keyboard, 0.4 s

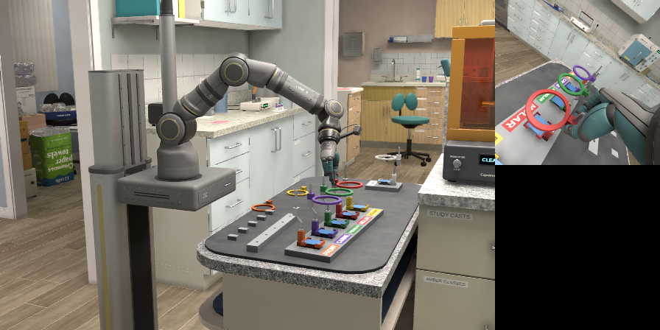R 243 351 1533, 18 98 -9, -47 0 -88, 6, tips 13 26 105, 13 50 105, 5 38 53. Base. Camera 481, 0 19 98, 100 1 0

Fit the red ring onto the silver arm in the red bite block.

> s1 z10 thumb 0 -7 0 index 0 9 0 middle 0 -1 2
